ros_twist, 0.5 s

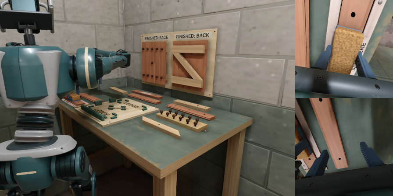R 550 -197 113, 0 0 -100, 50 -86 0, 72. L 488 -56 41, 1 1 -100, -50 87 0, 51. Base. Camera -855 -307 361, 95 -18 -26, -19 -98 -1

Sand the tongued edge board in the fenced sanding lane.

right_twist: {linear: {x: 0.000, y: 0.000, z: 0.000}, angular: {x: 0.00, y: 0.00, z: 0.00}}
right_gripper: {position: 0.072}
left_twist: {linear: {x: 0.095, y: 0.056, z: 0.000}, angular: {x: 0.00, y: 0.00, z: 0.00}}
left_gripper: {position: 0.041}
cmd_vel: {linear: {x: -0.001, y: 0.000}, angular: {z: -0.001}}
